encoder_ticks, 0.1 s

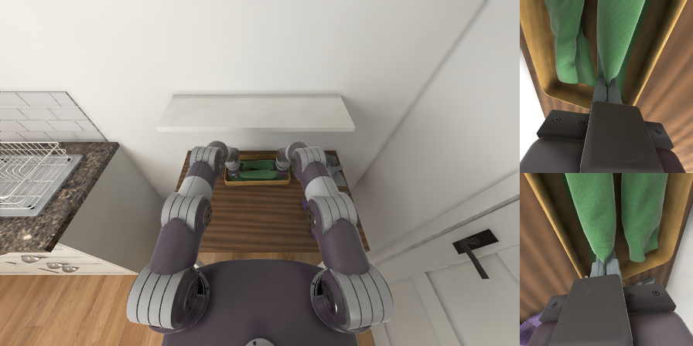R joints -9 77 2 59 -5 25 -77, 642 -108 35, 28 0 -96, 96 1 28, 7. L joints -7 78 0 61 -5 26 -79, 639 128 33, 26 0 -97, -97 -1 -26, 6. Torso joints 815. Base. Head 0 52. Camera 20 0 844, 61 0 -79, 0 -100 0
1948,2923,2072,2723,1989,2337,1168,7,1971,2931,2052,2742,1996,2346,1149,6,815,0,0,2048,2049,2640

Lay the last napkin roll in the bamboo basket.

1948,2935,2068,2712,1995,2353,1162,5,1971,2939,2050,2733,2001,2358,1144,3,815,0,0,2048,2049,2640
